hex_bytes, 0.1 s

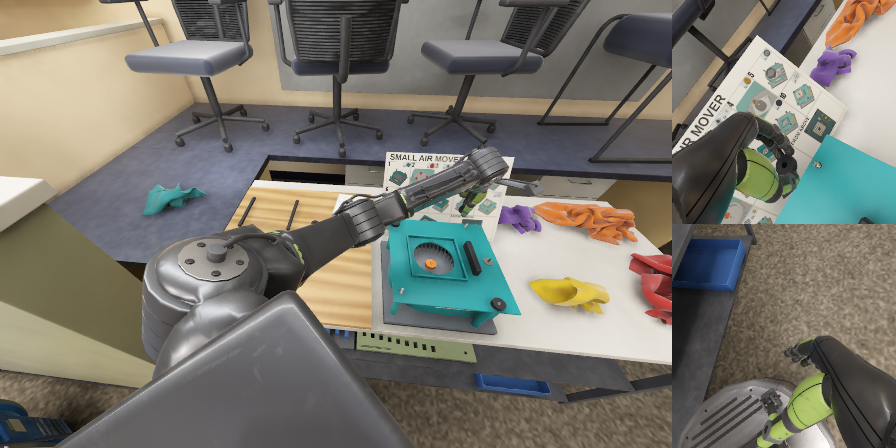R 258 925 -203, -32 69 64, 83 53 -15, 96, tips 15 -12 123, 21 106 124, 4 106 125, -13 107 122, -28 104 102. L 388 464 500, 0 100 1, -57 1 -82, 20, tips 15 -28 124, 24 -62 125, 6 -65 125, -11 -42 56, -22 -41 52. Base. Head 50 47. Camera 1425, 0 73 69, 100 0 0

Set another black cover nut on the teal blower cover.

7FF8067FF8078018050008008008008008008008008008008008008008008008008377FC86A800800800EFF800800800800800800800800800800800800800800800800800800800800
